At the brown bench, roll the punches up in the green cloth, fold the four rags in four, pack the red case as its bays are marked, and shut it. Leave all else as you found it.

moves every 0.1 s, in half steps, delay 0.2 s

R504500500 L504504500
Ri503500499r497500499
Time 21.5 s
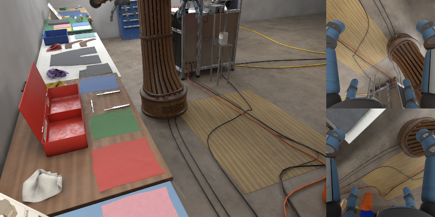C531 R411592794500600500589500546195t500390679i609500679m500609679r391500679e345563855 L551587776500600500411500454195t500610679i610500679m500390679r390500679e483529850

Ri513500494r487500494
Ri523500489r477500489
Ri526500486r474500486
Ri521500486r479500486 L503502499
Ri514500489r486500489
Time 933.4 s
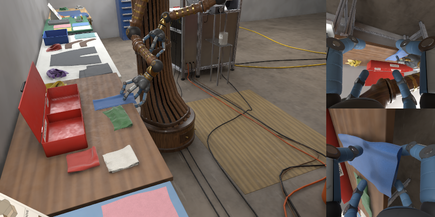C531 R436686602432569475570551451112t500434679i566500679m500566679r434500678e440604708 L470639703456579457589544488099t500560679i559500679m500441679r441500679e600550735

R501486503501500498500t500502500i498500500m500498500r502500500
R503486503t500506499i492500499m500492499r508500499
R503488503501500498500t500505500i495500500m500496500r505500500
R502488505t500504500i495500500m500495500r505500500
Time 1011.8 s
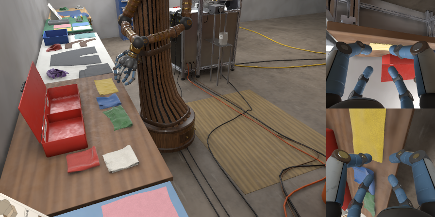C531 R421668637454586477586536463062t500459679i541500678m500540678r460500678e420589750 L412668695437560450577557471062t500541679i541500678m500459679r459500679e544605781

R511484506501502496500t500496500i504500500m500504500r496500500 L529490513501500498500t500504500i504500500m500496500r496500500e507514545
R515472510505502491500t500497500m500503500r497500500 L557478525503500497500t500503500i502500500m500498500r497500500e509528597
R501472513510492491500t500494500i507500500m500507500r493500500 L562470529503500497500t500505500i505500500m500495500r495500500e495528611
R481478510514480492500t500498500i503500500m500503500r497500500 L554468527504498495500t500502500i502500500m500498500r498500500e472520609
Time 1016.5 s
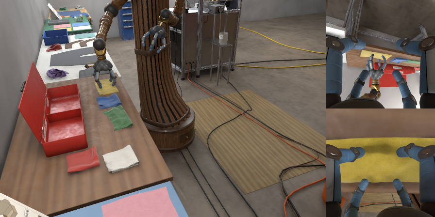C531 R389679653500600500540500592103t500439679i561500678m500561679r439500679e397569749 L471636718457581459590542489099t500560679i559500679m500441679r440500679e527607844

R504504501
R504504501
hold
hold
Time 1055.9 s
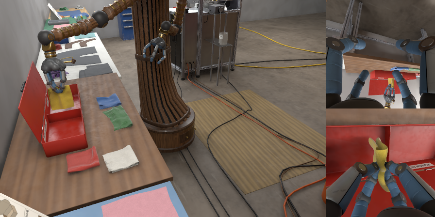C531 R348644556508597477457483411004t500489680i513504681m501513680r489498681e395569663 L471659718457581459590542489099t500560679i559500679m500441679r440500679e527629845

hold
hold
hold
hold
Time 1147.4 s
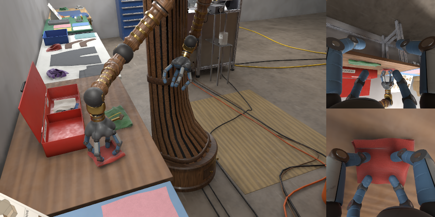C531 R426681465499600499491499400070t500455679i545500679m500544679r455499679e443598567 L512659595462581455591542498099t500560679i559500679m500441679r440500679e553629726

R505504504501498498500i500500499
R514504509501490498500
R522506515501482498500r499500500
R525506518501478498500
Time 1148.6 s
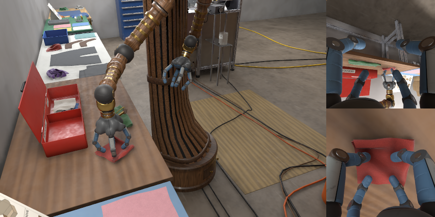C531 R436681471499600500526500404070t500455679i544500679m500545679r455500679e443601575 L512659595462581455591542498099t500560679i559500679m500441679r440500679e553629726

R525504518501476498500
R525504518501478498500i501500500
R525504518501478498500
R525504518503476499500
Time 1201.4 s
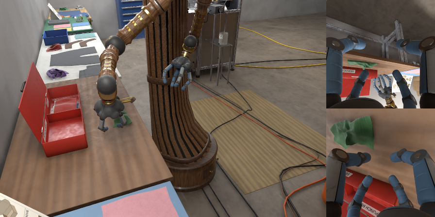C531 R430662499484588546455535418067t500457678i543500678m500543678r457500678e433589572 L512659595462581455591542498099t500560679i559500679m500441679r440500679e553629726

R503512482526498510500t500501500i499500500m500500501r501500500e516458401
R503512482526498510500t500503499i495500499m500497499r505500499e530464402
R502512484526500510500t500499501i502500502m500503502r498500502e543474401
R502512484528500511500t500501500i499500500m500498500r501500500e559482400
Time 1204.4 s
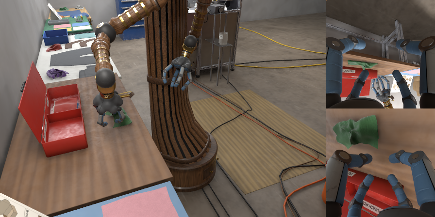C531 R428657504487592537456528415060t500460679i540500679m500539679r460500679e422574579 L512659595462581455591542498099t500560679i559500679m500441679r440500679e553629726

R497498531490472492500e509520561
R496496533493472491500e511518562
R496496533491472490500e510514559
R496496533490472492500e516520561
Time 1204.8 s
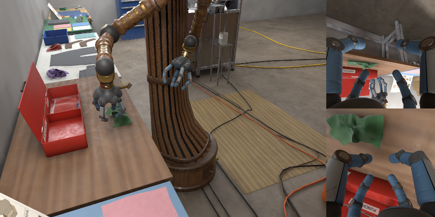C531 R427656510489596524474520406060t500460679i540500679m500539679r460500679e423579596 L512659595462581455591542498099t500560679i559500679m500441679r440500679e553629726

R496496535490470492500e518518560
R496498533490470492500e517512558
R496498533491472490500e524518556
R495496530491472490500e525516554
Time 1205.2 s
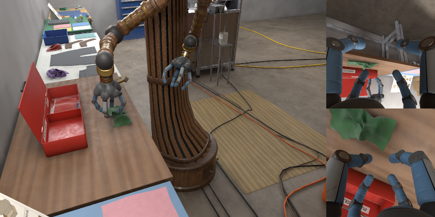C531 R426655517491599514497514401060t500460679i540500679m500539679r460500679e426583610 L512659595462581455591542498099t500560679i559500679m500441679r440500679e553629726

R495496530490472492500e523512553
R496498533490472492500e528518551
R496496533491472490500e529516549
R496498528493472489500
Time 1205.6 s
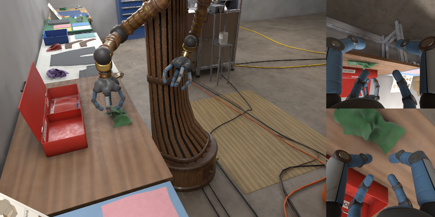C531 R424655523496600505519506402060t500460679i540500679m500539679r460500679e431586623 L512659595462581455591542498099t500560679i559500679m500441679r440500679e553629726

R497504520497472486500e508498520
R496508516499472485500e512514507
R497510514500472483500e511516500
R497510514500470483500e499500497
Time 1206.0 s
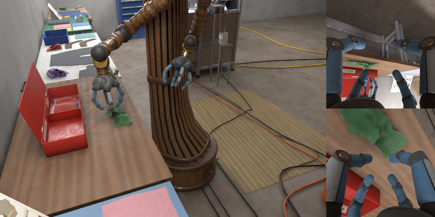C531 R423655529504600500540498408060t500460679i540500679m500539679r460500679e436587632 L512659595462581455591542498099t500560679i559500679m500441679r440500679e553629726

R497508514499470485500
R499508515499472485500
R498508516500472483500
R497508514500472483500
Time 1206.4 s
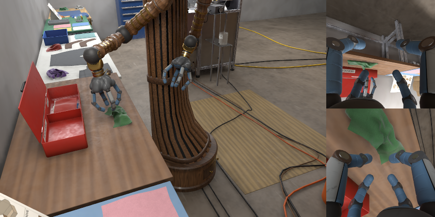C531 R423658532516599502559492420060t500460679i540500679m500539679r460500679e436588631 L512659595462581455591542498099t500560679i559500679m500441679r440500679e553629726

R497508514499472485500
R499508515499472485500
R499508515498472482500
R499508515498472482500
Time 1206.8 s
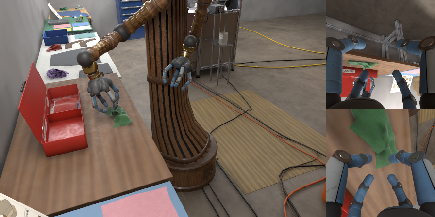C531 R422660535528596506573483434060t500460679i540500679m500539679r460500679e433585630 L512659595462581455591542498099t500560679i559500679m500441679r440500679e553629726

R499508515499472485500
R498506510500478489500
hold
R504498501501498498500
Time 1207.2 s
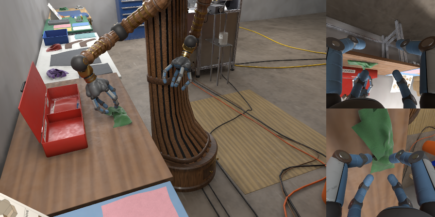C531 R422662538538592512583472452060t500460679i540500679m500539679r460500679e430583626 L512659595462581455591542498099t500560679i559500679m500441679r440500679e553629726

R504498501
hold
R504506501499500502500t500502499i498500499m500497499r502500499
R507520503t500505498i493500497m500492497r507500497
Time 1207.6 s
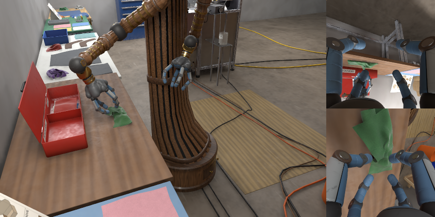C531 R421663539540590514584469456060t500460679i540500679m500539679r460500679e430582625 L512659595462581455591542498099t500560679i559500679m500441679r440500679e553629726

R509528504t500505500i495500500m500496500r505500500
R509530504t500501500i498500500m500498500r502500500
R509532504t500499501i502500501m500501501r498500501
R511532504t500503501i497500501m500498501r503500501
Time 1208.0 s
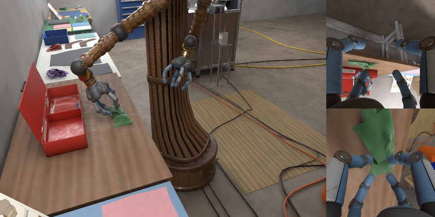C531 R422667539540591514584470456050t500464678i535500677m500534678r465500677e431584625 L512659595462581455591542498099t500560679i559500679m500441679r440500679e553629726

R509524505t500503499i497500499m500497499r503500499
R505512504t500501500i499500500m500499500r501500500
R504504501t500505500i496500500m500495500r504500500
Rt500503501i497500501m500497501r503500501
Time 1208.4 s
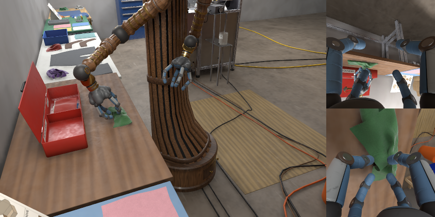C531 R424673540540590514584470456047t500466679i534500678m500533679r466500678e433587624 L512659595462581455591542498099t500560679i559500679m500441679r440500679e553629726

R504500501t500508500i492500500m500491500r508500500
R504502501t500505500i495500500m500495500r505500500
R504502501t500505500i492500500m500494500r508500500
R504502501t500505500i495500500m500495500r505500500
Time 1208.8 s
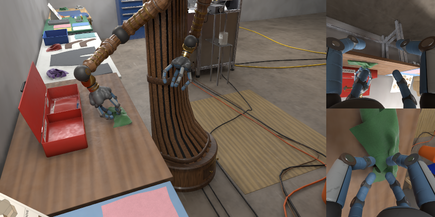C531 R424674540540591514584470456038t500471679i530500679m500529679r470500679e433587625 L512659595462581455591542498099t500560679i559500679m500441679r440500679e553629726

Rt500505500i495500500m500495500r505500500
Rt500505500i495500500m500494500r505500500
Rt500502500i498500500m500498500r502500500
Rt500504498i495500497m500494497r505500497
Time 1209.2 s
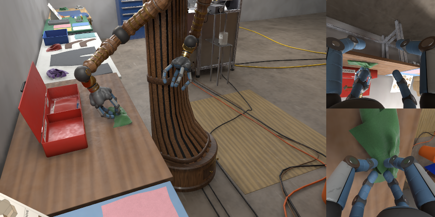C531 R424675540540591514584470456025t500478679i523500679m500522679r477500679e433587625 L512659595462581455591542498099t500560679i559500679m500441679r440500679e553629726

Rt500507497i490500495m500490495r510500495
Rt500508496i488500494m500488494r512500494
Rr508500496
Ri494501497r505500498
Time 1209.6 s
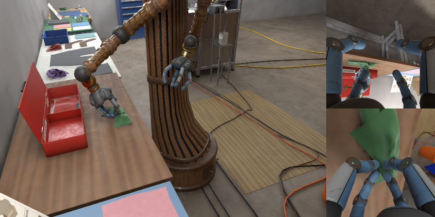C531 R424675540540591514584470456012t500483677i516500677m500515677r484500677e433587625 L512659595462581455591542498099t500560679i559500679m500441679r440500679e553629726

hold
hold
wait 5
R507490503498500506500
R511482504496500511500
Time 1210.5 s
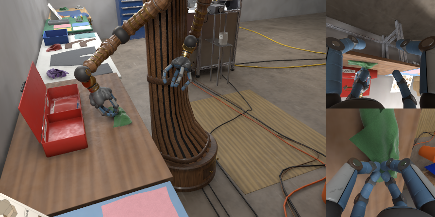C531 R424675540540591514584470456006t500487676i513499675m499512675r490500674e433587625 L512659595462581455591542498099t500560679i559500679m500441679r440500679e553629726

R515476506495500513500
R515476506495500513500
R513478505495500513500
R513478505496500511500
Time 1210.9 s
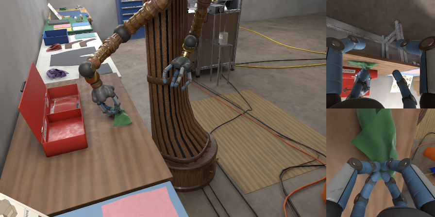C531 R426671541533594512587475456006t500487676i513499675m499512675r490499674e434587629 L512659595462581455591542498099t500560679i559500679m500441679r440500679e553629726

R513478505496500511500e513506522
R514480503496500511500e520514520
R510486502497500507500e515512512
R506494502
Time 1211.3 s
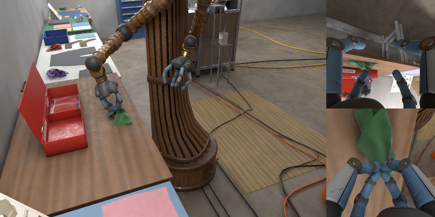C531 R428667542524597508589482457006t500487676i513499675m499512675r490499674e436586635 L512659595462581455591542498099t500560679i559500679m500441679r440500679e553629726

hold
hold
hold
hold
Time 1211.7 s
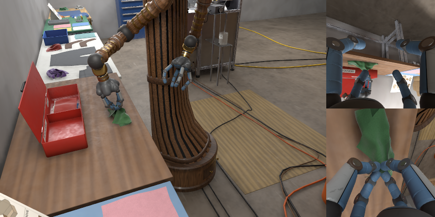C531 R429666542521597508589484457006t500487676i513499675m499512675r490499674e438588637 L512659595462581455591542498099t500560679i559500679m500441679r440500679e553629726

Re489486500
Re477470500
Re473464498
R502498501e475466499
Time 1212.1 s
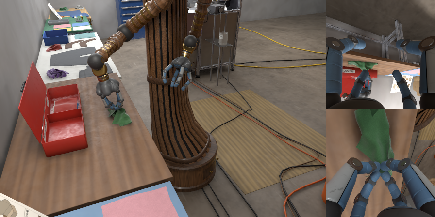C531 R429666542521597508589484457006t500487676i513499675m499512676r490499674e438587637 L512659595462581455591542498099t500560679i559500679m500441679r440500679e553629726

R507496503498500506500
R518492509495500513500e521512525
R526488512492500521500e546536536
R527486512492500522500e550536538
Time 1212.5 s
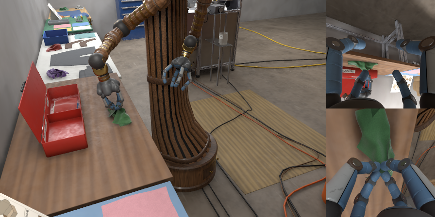C531 R429666542519598507589486458006t500487676i513499675m499512675r490499674e433580638 L511659595462581455591542498099t500560679i559500679m500441679r440500679e553629726

R528488511492500522500e538520536
R526490512492500522500
R527490512492500522500e513490533
R527488512493500523500e498474529
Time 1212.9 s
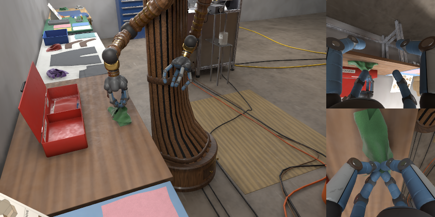C531 R434664544502600500591498458006t500487676i513499675m499512676r490499674e442586646 L512659595462581455591542498099t500560679i559500679m500441679r440500679e553629726

R527490512493500523500e485462522
R527498512492500521500e482460519
R529504513492500521500e482464513
R529506513493500519500e483468506
